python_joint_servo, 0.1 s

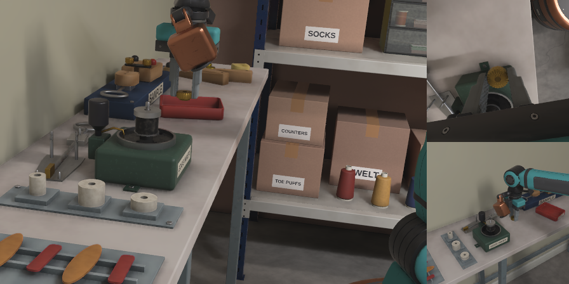R joints -42 -4 101 0 82 -71, 476 376 131, 0 0 -100, -92 -39 0, 29. Camera -197 1373 414, 49 -82 -30, -84 -53 7
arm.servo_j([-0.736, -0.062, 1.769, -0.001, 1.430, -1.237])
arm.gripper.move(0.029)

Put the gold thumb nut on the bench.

arm.servo_j([-0.702, -0.081, 1.849, -0.001, 1.371, -1.070])
arm.gripper.move(0.000)
